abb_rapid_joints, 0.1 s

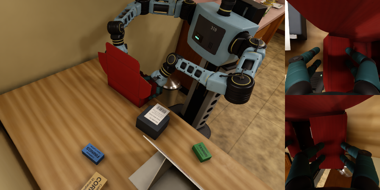R joints 87 43 -94 83 -75 77 -70, 520 -163 882, -8 30 -95, 28 -91 -31, 39, tips 18 -27 131, 19 28 131, -19 27 131, -19 -27 131. L joints 84 37 -100 118 -130 69 24, 474 50 863, 48 -16 -86, 31 -89 34, 61, tips 19 39 131, 19 -39 131, -19 -39 131, -19 44 131. Torso joints 651. Base. Camera 912 633 1541, -41 -58 -70, -87 48 11
T_ROB_R: MoveAbsJ [86.7,43.0,-93.6,82.9,-74.9,76.8,-70.1], vmax, fine, tool0;
T_ROB_R: g_MoveTo 38.7;
T_ROB_R: Set_thumb [18.3,-27.2,131.2];
T_ROB_R: Set_index [18.6,27.6,131.3];
T_ROB_R: Set_middle [-18.6,27.3,131.0];
T_ROB_R: Set_ring [-18.6,-27.2,131.0];
T_ROB_L: MoveAbsJ [83.8,36.6,-99.9,118.3,-130.2,69.3,24.5], vmax, fine, tool0;
T_ROB_L: g_MoveTo 61.3;
T_ROB_L: Set_thumb [18.6,38.9,131.0];
T_ROB_L: Set_index [18.6,-38.6,131.1];
T_ROB_L: Set_middle [-18.6,-38.8,131.2];
T_ROB_L: Set_ring [-18.6,43.5,130.8];
Set_torso [651.1];
Set_base [0.0,0.0,0.0];

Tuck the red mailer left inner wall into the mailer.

T_ROB_R: MoveAbsJ [85.5,43.4,-93.7,82.9,-74.9,75.3,-71.0], vmax, fine, tool0;
T_ROB_R: g_MoveTo 38.5;
T_ROB_R: Set_thumb [18.3,-26.7,130.9];
T_ROB_R: Set_index [18.6,27.4,131.3];
T_ROB_R: Set_middle [-18.6,43.8,133.8];
T_ROB_R: Set_ring [-18.6,-27.2,131.3];
T_ROB_L: MoveAbsJ [85.0,27.8,-102.8,112.9,-133.0,78.8,25.9], vmax, fine, tool0;
T_ROB_L: Set_thumb [18.6,38.7,130.9];
T_ROB_L: Set_index [18.6,-38.8,131.1];
T_ROB_L: Set_ring [-18.6,39.4,130.9];
Set_torso [650.2];
Set_base [-0.1,0.0,0.0];
